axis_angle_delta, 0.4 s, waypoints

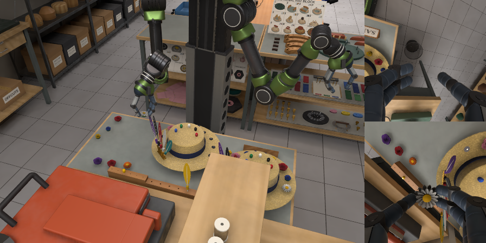R 492 -15 282, 23 4 -97, -88 43 -19, 29, tips 0 -22 145, 12 25 146, -12 23 147. L 85 691 411, 1 26 -97, -40 89 23, 40, tips 0 29 146, 12 -28 146, -12 -28 146. Base. Camera 1324 677 1086, -67 -40 -62, -51 86 -1

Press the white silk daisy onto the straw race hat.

right position: -5.3 16.1 0.8; rotation: -0.42 -0.05 0.91 14.3; gripper: 1.5; thumb: 0.0 1.5 -0.5; index: 0.0 -1.2 -0.4; middle: 0.0 -1.3 -0.4
left position: 0.0 0.0 0.0; rotation: -0.69 -0.69 -0.22 0.1; gripper: 3.9; thumb: 0.0 0.0 0.0; index: 0.0 0.0 0.0; middle: 0.0 0.0 0.0
base: 0.0 0.0 0.0
